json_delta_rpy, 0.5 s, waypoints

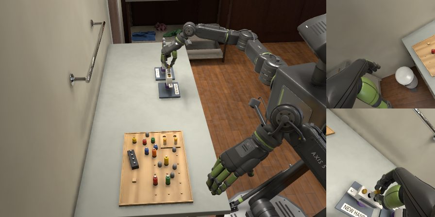R 349 -681 178, 0 -1 -100, 98 -20 0, 4, tips 14 36 124, 25 57 125, 6 54 125, -10 43 56, -22 42 51. L 456 223 336, 0 0 -100, -100 0 0, 96, tips 15 12 123, 21 -106 124, 4 -106 125, -13 -107 122, -28 -104 102. Base. Camera 758 646 949, -21 -76 -61, -96 28 -1

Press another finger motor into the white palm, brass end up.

{"right": {"position": {"x": -0.2, "y": 1.3, "z": -6.9}, "rotation": {"roll": 0.2, "pitch": -1.8, "yaw": 0.0}, "grip": 0.00, "thumb": {"thumb_x": 2.0, "thumb_y": 11.8, "thumb_z": -3.7}, "index": {"index_x": -2.2, "index_y": -8.8, "index_z": -3.5}, "middle": {"middle_x": -0.1, "middle_y": -2.3, "middle_z": -1.7}, "ring": {"ring_x": -0.1, "ring_y": 0.2, "ring_z": -0.1}, "little": {"little_x": 0.8, "little_y": -0.9, "little_z": 0.7}}, "left": {"position": {"x": 0.0, "y": 0.1, "z": 0.0}}}
